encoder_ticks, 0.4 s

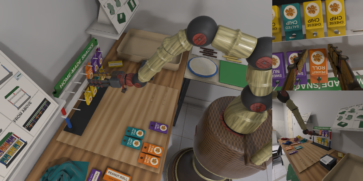R joints 5 20 52 81 -5 -47 5, 831 -49 1008, 96 -2 -27, 3 100 5, 59. Torso joints 259. Base. Camera 401 652 1832, 16 -63 -76, -96 -28 2
2103,2271,2637,2966,1992,1518,2109,59,259,0,0,2048

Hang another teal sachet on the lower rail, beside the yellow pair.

2083,2175,2595,3068,2030,1752,2094,59,259,0,0,2048
